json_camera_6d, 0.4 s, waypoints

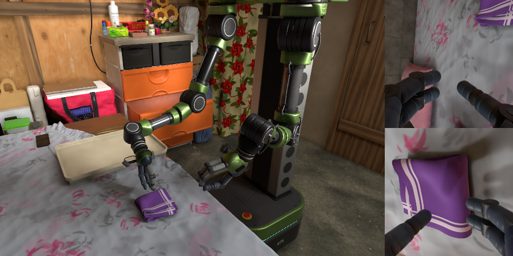R -172 234 1074, 22 97 5, -49 6 87, 43, tips 0 -30 145, 12 30 147, -12 29 147. L 39 174 828, -83 56 1, 45 65 61, 20, tips 0 19 146, 12 -18 146, -12 -18 146. Base. Camera 1192, 0 -91 -41
{"right": {"position": [-0.172, 0.234, 1.074], "rotation": [-0.846, 0.218, -0.487, -0.486, 0.063, 0.872], "gripper": 0.043, "thumb": [0.000, -0.030, 0.145], "index": [0.012, 0.030, 0.147], "middle": [-0.012, 0.029, 0.147]}, "left": {"position": [0.039, 0.174, 0.828], "rotation": [-0.331, -0.509, 0.794, 0.453, 0.653, 0.607], "gripper": 0.020, "thumb": [0.000, 0.019, 0.146], "index": [0.012, -0.018, 0.146], "middle": [-0.012, -0.018, 0.146]}, "base": [0.000, 0.000, 0.000]}

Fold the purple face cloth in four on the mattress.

{"right": {"position": [-0.172, 0.266, 1.088], "rotation": [-0.846, 0.220, -0.486, -0.483, 0.073, 0.873], "gripper": 0.044, "thumb": [0.000, -0.032, 0.146], "index": [0.012, 0.030, 0.147], "middle": [-0.012, 0.030, 0.147]}, "left": {"position": [0.039, 0.175, 0.828], "rotation": [-0.331, -0.509, 0.795, 0.453, 0.653, 0.607], "gripper": 0.020, "thumb": [0.000, 0.019, 0.146], "index": [0.012, -0.018, 0.146], "middle": [-0.012, -0.018, 0.146]}, "base": [0.000, 0.000, 0.000]}
